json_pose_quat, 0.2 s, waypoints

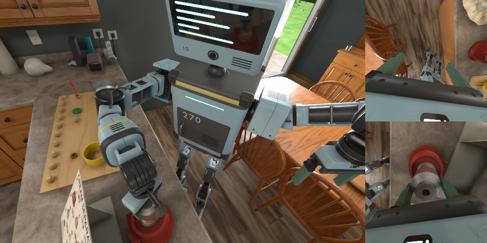R 503 -8 212, 0 2 -100, 99 -10 0, 67. L 271 403 388, 0 0 -100, 49 -87 0, 110. Base. Camera 652 164 797, -66 -30 -69, -47 88 6
{"right": {"position": [0.503, -0.008, 0.212], "rotation": [0.007, -0.742, -0.671, -0.007], "gripper": 0.067}, "left": {"position": [0.271, 0.403, 0.388], "rotation": [0.001, -0.968, -0.251, -0.002], "gripper": 0.110}, "base": [0.000, 0.000, 0.000]}

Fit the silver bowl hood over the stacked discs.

{"right": {"position": [0.503, -0.009, 0.185], "gripper": 0.061}}
